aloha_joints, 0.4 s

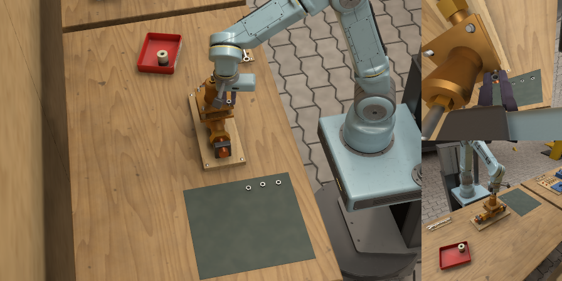R joints 19 13 20 107 -26 71 87, 489 -19 159, 1 -2 -100, -98 22 -2, 12. Torso joints 427. Base. Camera 693 1210 1480, -8 -64 -77, -98 18 -5
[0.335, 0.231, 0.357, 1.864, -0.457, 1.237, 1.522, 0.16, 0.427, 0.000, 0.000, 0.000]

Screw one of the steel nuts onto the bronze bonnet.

[0.241, 0.220, 0.234, 1.871, -0.418, 1.232, 2.317, 0.03, 0.427, 0.000, 0.000, 0.000]
